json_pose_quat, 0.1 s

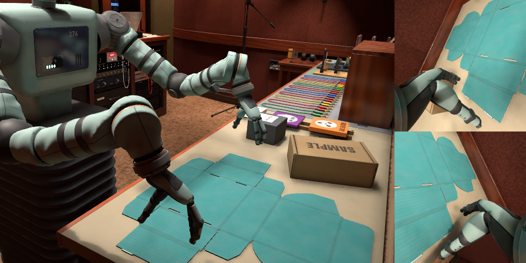R 633 -247 896, -15 -16 -97, 92 32 -20, 81, tips 13 -10 103, 18 89 104, 3 90 105. L 600 220 918, -14 17 -97, -92 33 19, 81, tips 13 10 103, 18 -89 104, 3 -90 105. Base. Camera 910 -662 1278, -44 82 -36, 87 49 4
{"right": {"position": [0.633, -0.247, 0.896], "rotation": [0.017, -0.571, -0.813, 0.111], "gripper": 0.081, "thumb": [0.013, -0.010, 0.103], "index": [0.018, 0.089, 0.104], "middle": [0.003, 0.090, 0.105]}, "left": {"position": [0.600, 0.220, 0.918], "rotation": [0.007, 0.567, -0.816, -0.112], "gripper": 0.081, "thumb": [0.013, 0.010, 0.103], "index": [0.018, -0.089, 0.104], "middle": [0.003, -0.090, 0.105]}, "base": [0.000, 0.000, 0.000]}

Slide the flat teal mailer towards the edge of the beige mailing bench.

{"right": {"position": [0.642, -0.250, 0.880], "rotation": [0.010, -0.571, -0.814, 0.109]}, "left": {"position": [0.637, 0.234, 0.892], "rotation": [-0.001, 0.557, -0.822, -0.117]}}
